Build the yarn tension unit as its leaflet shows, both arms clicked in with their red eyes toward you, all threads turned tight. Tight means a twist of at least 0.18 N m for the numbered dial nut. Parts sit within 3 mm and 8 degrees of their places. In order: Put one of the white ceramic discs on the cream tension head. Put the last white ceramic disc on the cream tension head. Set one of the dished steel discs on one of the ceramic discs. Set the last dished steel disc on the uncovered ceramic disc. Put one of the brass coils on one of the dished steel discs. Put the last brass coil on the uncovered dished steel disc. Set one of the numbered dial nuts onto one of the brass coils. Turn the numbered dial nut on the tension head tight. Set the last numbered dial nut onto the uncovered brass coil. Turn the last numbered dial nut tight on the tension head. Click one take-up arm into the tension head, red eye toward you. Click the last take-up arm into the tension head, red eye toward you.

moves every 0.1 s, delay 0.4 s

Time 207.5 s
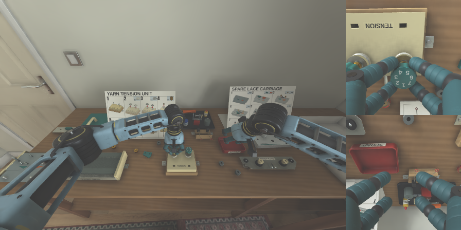C540 R563605330500591542400500500030t519477631i519523631m481523631r481477631e619567256 L499626330500600500401500516011t519513631i519486631m481486631r481514631e429573297 E500540

L499500499500569500500
L499501499500569500500
L499501499500569500500
L500500499500569500500
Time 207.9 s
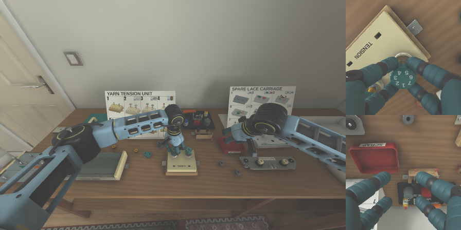C540 R564604330500591542400500500030t519477631i519523631m481523631r481477631e620567256 L499626330500600499442500581009t519512631i519486631m481487630r481513631e429571297 E500540

L499500499500570500500
L499501498500570499500
L499501498500570499500
L499501498500569500500
